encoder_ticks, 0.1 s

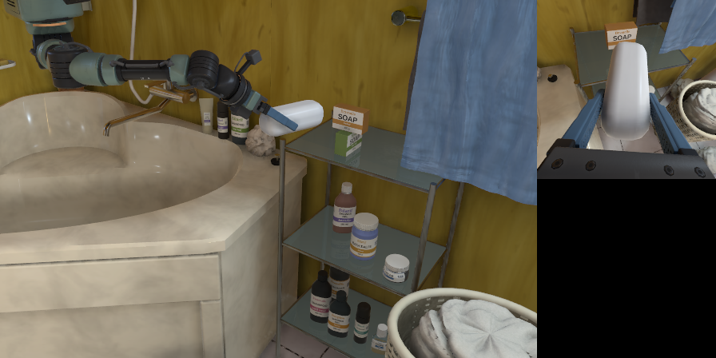R joints 18 95 -90 59 135 -56 126, 622 303 463, 10 79 -60, 99 -12 0, 63. Torso joints 433. Camera 1425 -414 884, -67 57 -47, 64 77 1
2254,3134,1026,2721,3583,1414,3482,63,433

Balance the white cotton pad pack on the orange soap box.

2214,3169,1008,2715,3559,1470,3580,62,433
